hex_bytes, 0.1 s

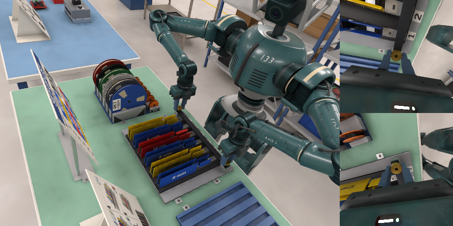R 151 726 873, 0 100 0, 88 0 47, 29. L 329 725 580, 0 100 0, 86 0 51, 28. Base. Camera 783, 10 66 75, 99 -14 0

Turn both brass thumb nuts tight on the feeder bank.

8008008007FC800AA5FFF8048058028037F8AADFFF800800800
